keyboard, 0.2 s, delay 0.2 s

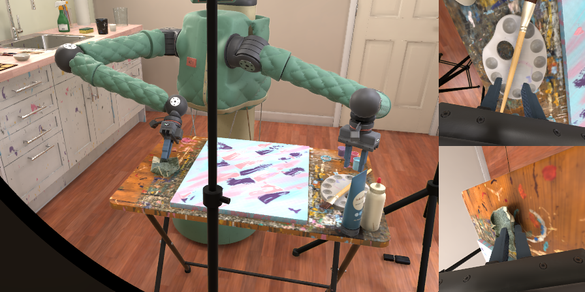R -196 639 1247, -16 71 -69, 14 71 69, 12. L 427 571 1060, 0 100 0, -73 0 68, 36. Camera 667, 0 43 90, 100 0 0

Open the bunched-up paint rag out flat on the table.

R> r2 s1 z15
